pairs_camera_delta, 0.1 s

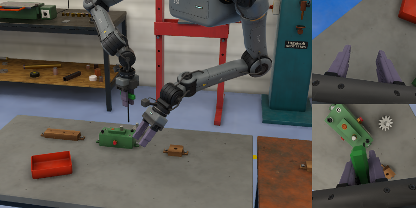R -122 -6 1890, 0 91 41, 69 -30 66, 22. L -60 133 1634, -57 82 8, -42 -37 83, 52. Base. Camera 971, 0 -91 -41

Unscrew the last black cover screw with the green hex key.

R: position x=+11 y=+6 z=+4 rotation rx=+0.1 ry=+24.6 rz=+11.1 grip=-21 | L: position x=+0 y=+0 z=+0 rotation rx=+0.0 ry=+0.1 rz=+0.1 | base forward=+0 left=+0 turn_left=+0.0
